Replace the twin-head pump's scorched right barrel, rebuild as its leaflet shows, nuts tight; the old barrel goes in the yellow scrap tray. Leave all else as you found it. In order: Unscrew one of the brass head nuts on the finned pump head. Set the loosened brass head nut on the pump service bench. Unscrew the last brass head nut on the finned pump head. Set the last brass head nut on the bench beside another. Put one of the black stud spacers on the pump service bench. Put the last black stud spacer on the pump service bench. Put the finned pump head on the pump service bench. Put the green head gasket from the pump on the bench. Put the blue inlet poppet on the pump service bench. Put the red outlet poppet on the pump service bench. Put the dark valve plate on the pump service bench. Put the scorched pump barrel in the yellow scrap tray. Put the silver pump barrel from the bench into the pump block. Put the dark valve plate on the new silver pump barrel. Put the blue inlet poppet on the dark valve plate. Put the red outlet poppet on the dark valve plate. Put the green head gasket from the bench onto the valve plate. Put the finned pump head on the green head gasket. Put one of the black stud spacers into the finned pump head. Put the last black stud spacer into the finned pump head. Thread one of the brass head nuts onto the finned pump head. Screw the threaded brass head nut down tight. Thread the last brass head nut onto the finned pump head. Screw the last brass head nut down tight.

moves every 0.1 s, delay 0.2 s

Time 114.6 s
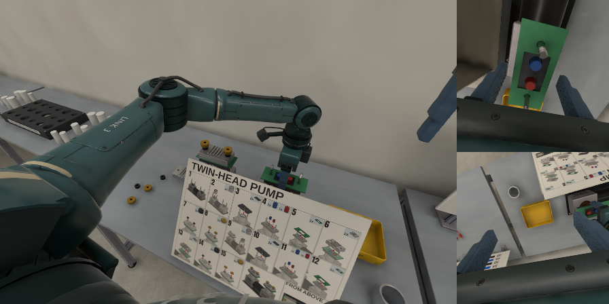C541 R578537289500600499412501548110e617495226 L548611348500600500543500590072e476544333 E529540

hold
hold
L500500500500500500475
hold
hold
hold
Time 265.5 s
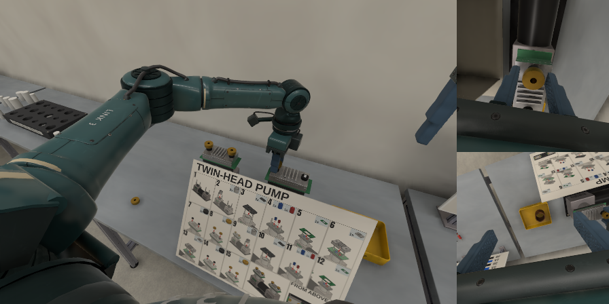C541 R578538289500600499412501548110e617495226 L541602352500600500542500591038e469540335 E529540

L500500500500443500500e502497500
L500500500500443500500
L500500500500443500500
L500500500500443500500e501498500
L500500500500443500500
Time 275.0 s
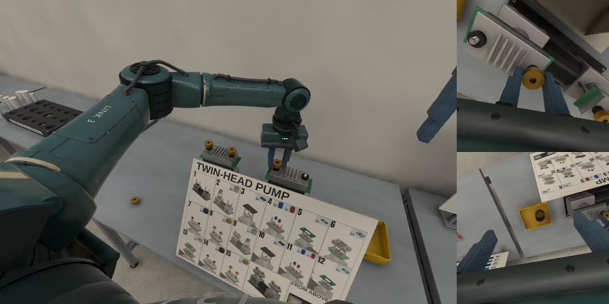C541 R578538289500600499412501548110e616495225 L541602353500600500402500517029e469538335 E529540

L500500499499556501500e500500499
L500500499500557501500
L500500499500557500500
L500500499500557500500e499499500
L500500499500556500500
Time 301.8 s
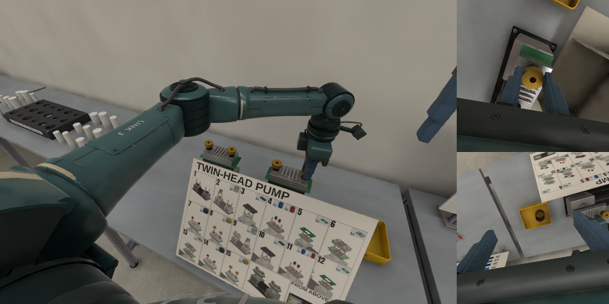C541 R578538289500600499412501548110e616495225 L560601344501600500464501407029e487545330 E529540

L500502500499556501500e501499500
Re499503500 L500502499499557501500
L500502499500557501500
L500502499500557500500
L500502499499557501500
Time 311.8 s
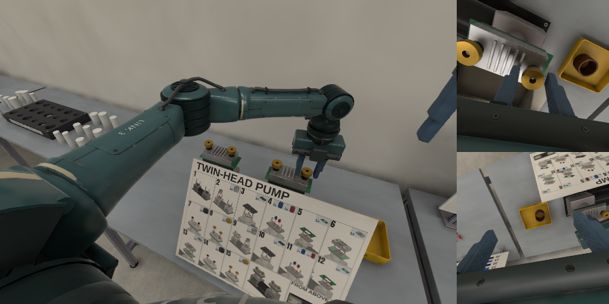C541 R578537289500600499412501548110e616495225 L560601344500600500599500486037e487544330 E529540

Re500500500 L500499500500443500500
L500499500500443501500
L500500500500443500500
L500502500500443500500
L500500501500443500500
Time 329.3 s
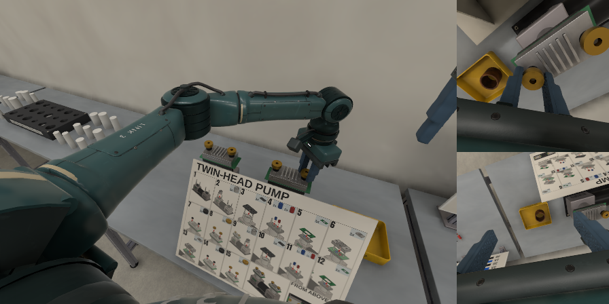C541 R578538289500600499412501548110e616495225 L560603344500600500481500598028e487547330 E529540

L500498500500556501500e501498499
L500498500500556501500
L500498500500557500500
L500498500499557500500e500497500
L500498500500554500500
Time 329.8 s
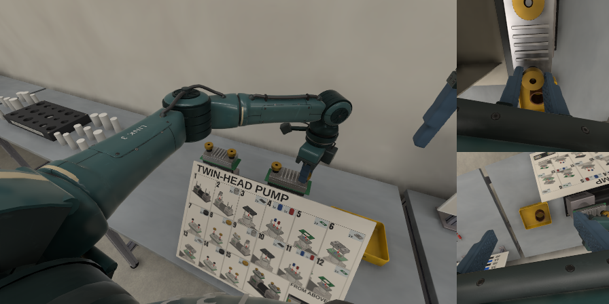C541 R578540289500600499412501548110e617495225 L560605344500600500573500569028e487548330 E529540

L500498500500536500500
hold
hold
hold
hold
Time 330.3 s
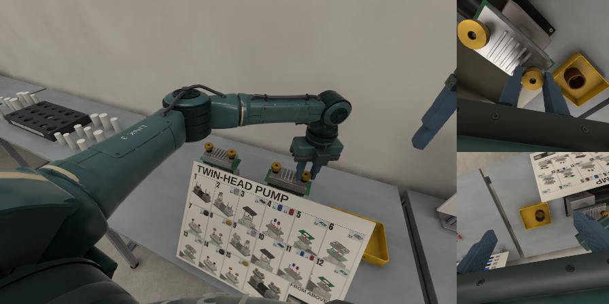C541 R578540289500600499412501548110e617496225 L560605344500600500600500505029e487548330 E529540

L500498499
L500497499
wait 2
L500497499500523500500
L500497499500545500500
L499497499500555500500
L500498499500553500500e499497500
L500499500500535500500
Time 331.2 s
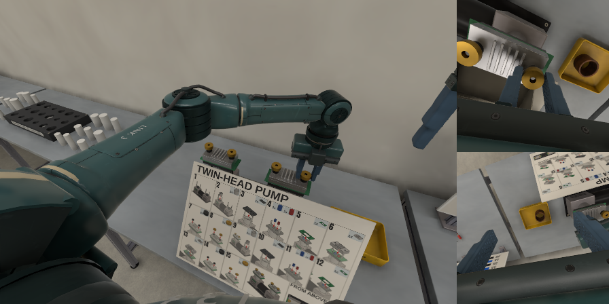C541 R578540289500600499412501548110e617496225 L560605344500600500594500467030e487548330 E529540

L500499500500514500500
hold
hold
L500499499500509500500
L500499500500515500500
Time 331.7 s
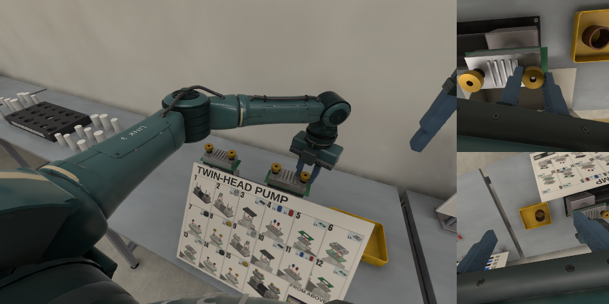C541 R578541289500600499412501548110e617496225 L560605344500600500574500433029e487548330 E529540

L500499500500513500500
hold
hold
L500499499500501500517
hold
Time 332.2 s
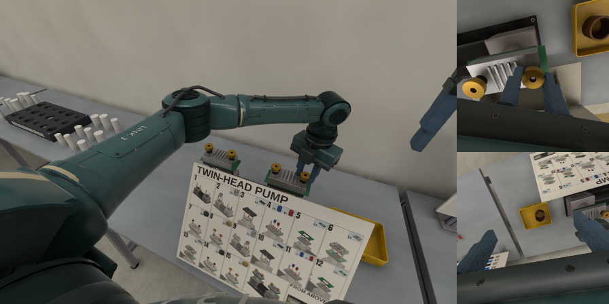C541 R578541289500600499412501548110e617496225 L560605344500600500564500423029e487548330 E529540

hold
hold
L500500501
L500493501
L500483500
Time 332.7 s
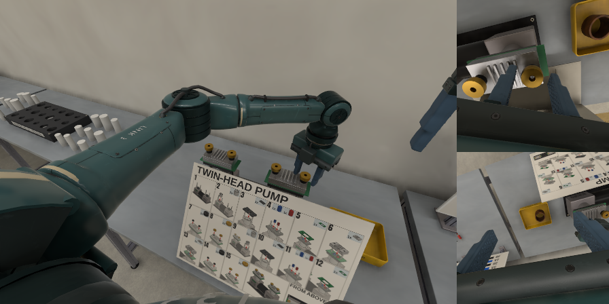C541 R578541289500600499412501548110e617496225 L560605344500600500563500423046e487548330 E529540

L500467500
L499455500
L497448498e498472500
Re499503500 L492448494500500501540e494471501
L484452486500500501540e485476503
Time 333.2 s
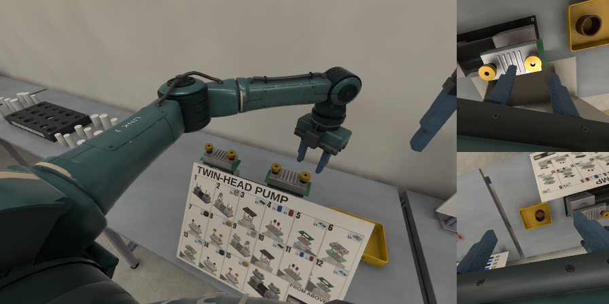C541 R578541289500600499412501548110e617496225 L560590344501600500563500423046e486542330 E529540

L476457479499500500540e476480506
L466471473499500500540e467487508
L461479469499500500540
L459487466499500501536
L458490465e463486502
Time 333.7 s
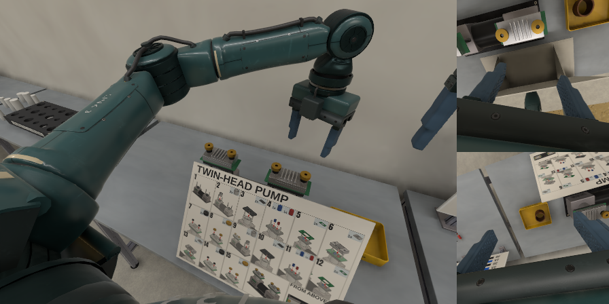C541 R578540289500600499412501548110e617496225 L548568334501600500563500422078e477530332 E529540

L459492466e463484500
L461492468e467490499
L470494475
L481497484
L491499492
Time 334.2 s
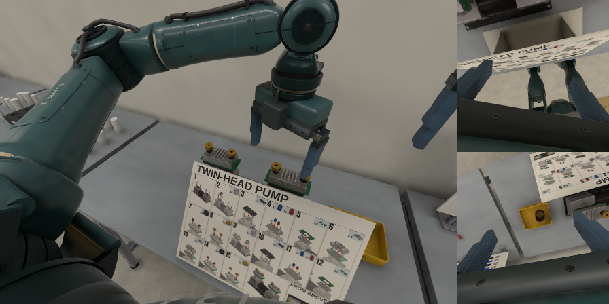C541 R578540289500600499412501548110e617495226 L527563317500600501563500422110e458524334 E529540

hold
hold
hold
hold
hold
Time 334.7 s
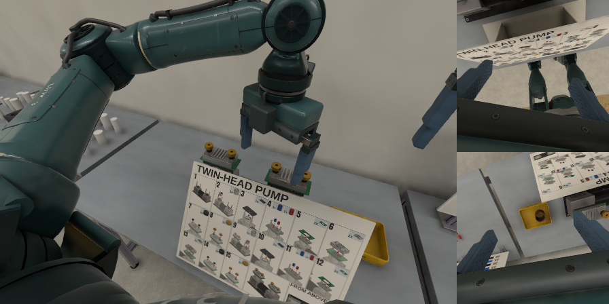C541 R578540289500600499412501548110e617496225 L524562314500600500563500422110e454524334 E529540

L500501500
hold
L500501500
hold
hold
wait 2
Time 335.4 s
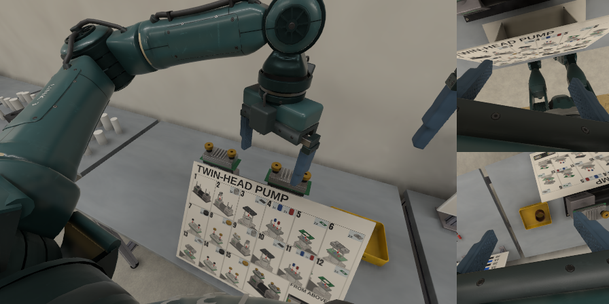C541 R578540289500600499412501548110e617496225 L524562314500600500563500422110e454524334 E529540

hold
hold
hold
hold
hold
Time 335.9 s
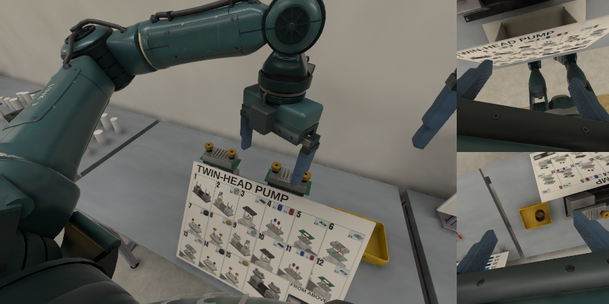C541 R578540289500600499412501548110e617496225 L524562314500600500563500422110e454524334 E529540

done
